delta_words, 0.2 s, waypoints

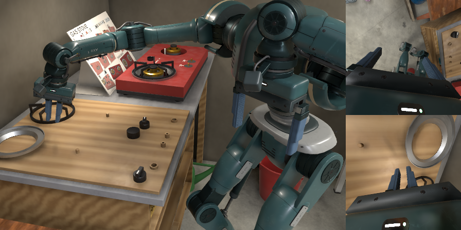R -374 494 880, -23 97 1, -97 -23 -2, 17. L 168 317 507, 0 100 0, -64 0 77, 110. Base. Camera 586, 0 48 88, 100 0 0

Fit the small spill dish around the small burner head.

R left 19 down 17 near 37 tipnear 1 ccw 1 tipleft 1 L right 0
